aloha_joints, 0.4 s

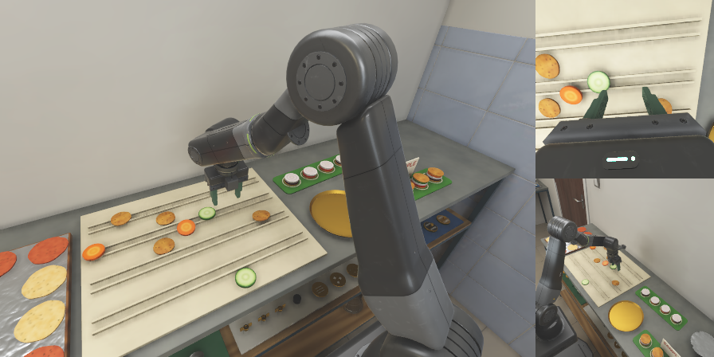R joints -19 40 80 -5 51 22, 620 113 78, 18 0 -98, 0 -100 0, 62. Torso joints 411. Base. Camera 44 319 601, 69 -41 -60, -49 -87 3
[-0.338, 0.691, 1.396, -0.082, 0.885, 0.386, 0.56, 0.411, 0.000, 0.000, 0.000]

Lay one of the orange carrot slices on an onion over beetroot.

[-0.509, 0.723, 1.388, -0.144, 0.842, 0.600, 0.56, 0.411, 0.000, 0.000, 0.000]
